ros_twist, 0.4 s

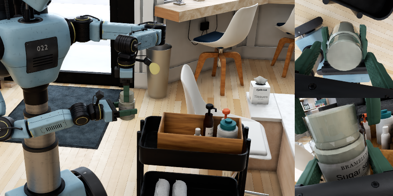R 405 225 891, 34 94 0, 94 -34 0, 66. L 398 207 951, -1 1 -100, 80 -60 -1, 76. Camera 1720 -743 1683, -71 57 -42, 62 79 1

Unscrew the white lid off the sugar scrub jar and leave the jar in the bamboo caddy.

right_twist: {linear: {x: 0.000, y: 0.000, z: 0.000}, angular: {x: 0.00, y: 0.00, z: 0.00}}
right_gripper: {position: 0.056}
left_twist: {linear: {x: 0.001, y: 0.000, z: -0.002}, angular: {x: 0.00, y: 0.00, z: 0.00}}
left_gripper: {position: 0.045}
